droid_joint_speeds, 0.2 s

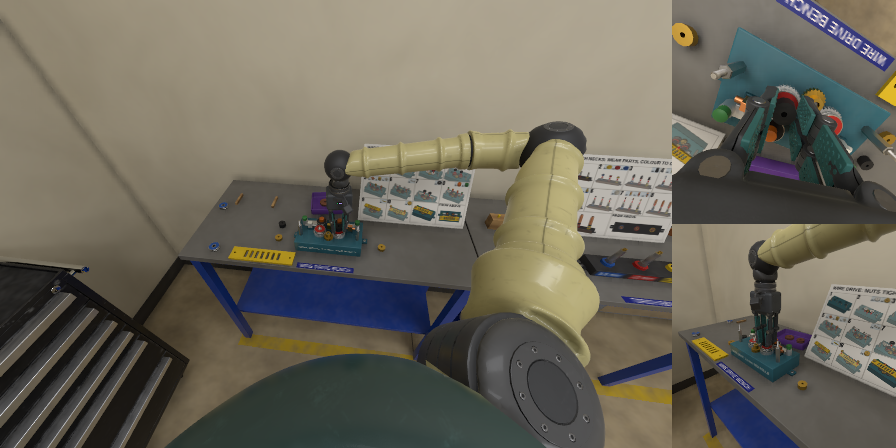R joints 109 73 60 120 -91 -77 78, 600 -397 105, 0 0 -100, 52 85 0, 25. Torso joints 700. Base. Head -35 45. Camera 118 -48 701, 58 -40 -71, -57 -82 0

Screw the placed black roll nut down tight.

[-0.02, 0.00, 0.01, 0.00, -0.03, 0.00, 1.91, 0.84, 0.009, 0.000, 0.000, 0.00, 0.00, 0.00]
